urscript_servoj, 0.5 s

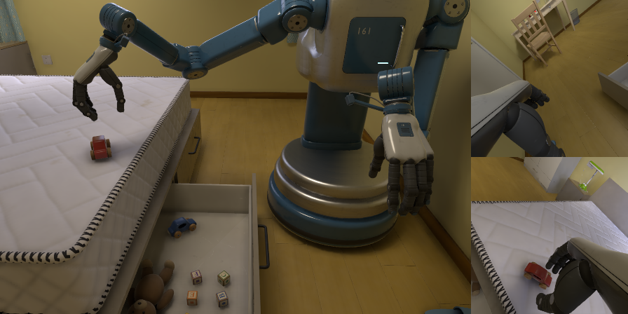R joints -34 55 65 106 46 -99 41, 358 -878 643, -6 14 -99, 41 -90 -16, 62, tips 21 24 176, 30 108 178, 5 108 178, -18 109 173, -39 112 155. L joints 17 -6 -37 119 -17 -106 30, 599 -60 527, 0 0 -100, -100 0 0, 136, tips 21 15 175, 30 -148 177, 6 -149 178, -18 -150 173, -40 -147 146. Torso joints 21. Camera 1290 -425 996, -88 -3 -48, -4 100 0
servoj([-0.5958, 0.9592, 1.1290, 1.8482, 0.7949, -1.7211, 0.7086]) # right
rq_move(139) # right
set_thumb([0.021, 0.024, 0.176]) # right
set_index([0.030, 0.108, 0.178]) # right
set_middle([0.005, 0.108, 0.178]) # right
set_ring([-0.018, 0.109, 0.173]) # right
set_little([-0.039, 0.112, 0.155]) # right
servoj([0.3022, -0.1074, -0.6511, 2.0802, -0.2991, -1.8498, 0.5170]) # left
rq_move(0) # left
set_thumb([0.021, 0.015, 0.175]) # left
set_index([0.030, -0.148, 0.177]) # left
set_middle([0.006, -0.149, 0.178]) # left
set_ring([-0.018, -0.150, 0.173]) # left
set_little([-0.040, -0.147, 0.146]) # left
set_torso([0.021])

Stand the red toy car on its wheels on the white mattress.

servoj([-0.6525, 0.9236, 1.2138, 2.0112, 0.8492, -1.8378, 0.7716]) # right
rq_move(138) # right
set_thumb([0.021, 0.025, 0.176]) # right
set_middle([0.005, 0.107, 0.177]) # right
servoj([0.3028, -0.1078, -0.6519, 2.0794, -0.3000, -1.8499, 0.5172]) # left
